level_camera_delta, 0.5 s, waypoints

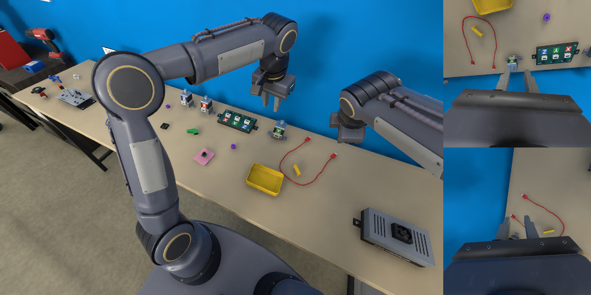R 365 371 352, 43 82 38, -16 48 -86, 30. L 163 352 454, 21 96 18, -74 4 67, 30. Base. Camera 1458, 0 79 62, 100 0 0

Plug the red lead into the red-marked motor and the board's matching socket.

R563539526479446448500 L633545525510511493500 B500500500
